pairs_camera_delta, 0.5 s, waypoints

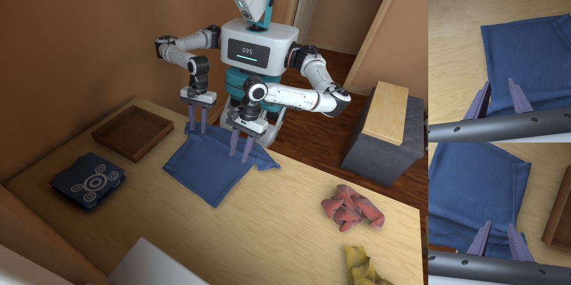R -67 -59 908, -6 79 61, -93 -27 26, 39. L 88 48 800, -13 80 58, -79 -44 43, 42. Base. Camera 690, 0 -70 -71

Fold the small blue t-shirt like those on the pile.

R: position x=-1 y=+2 z=+0 rotation rx=+0.2 ry=+0.1 rz=-0.1 | L: position x=-1 y=+2 z=+0 rotation rx=+0.2 ry=+0.1 rz=-0.1 | base forward=+117 left=+0 turn_left=+0.0
